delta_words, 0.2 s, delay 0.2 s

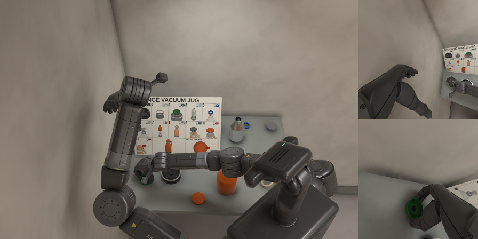R -211 1397 893, -1 100 1, -82 -1 57, 50, tips 15 13 124, 24 78 125, 7 77 125, -10 40 61, -21 40 55. L -193 816 746, 0 100 0, 65 0 -76, 96, tips 15 12 123, 21 -106 124, 4 -106 125, -13 -107 122, -28 -104 102. Base. Camera 1418, -3 74 67, 100 4 0

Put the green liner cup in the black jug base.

R right 5 up 31 away 1 ccw 3 close 15t501512499i499493499m500494499r500500497l500501497 L right 0 tipaway 0 B500500500
